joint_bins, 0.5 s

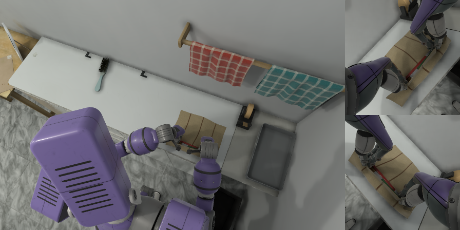R joints 22 13 -11 117 14 -98 3, 383 -159 838, -30 -7 -95, 92 24 -31, 0, tips 13 43 124, 23 51 126, 4 55 125, -12 47 122. L joints 41 12 -49 107 14 -96 37, 382 -11 838, -30 8 -95, -92 26 31, 0, tips 15 -41 125, 22 -49 125, 4 -50 127, -12 -55 121. Torso joints 485. Base. Camera 144 -190 1965, 30 21 -93, 39 -92 -8

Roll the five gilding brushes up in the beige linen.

142 128 124 113 132 120 122 0 128 128 128 128 128 128 128 128 128 128 128 128 146 128 121 110 148 128 126 0 128 128 128 128 128 128 128 128 128 128 128 128 128 128 128 128
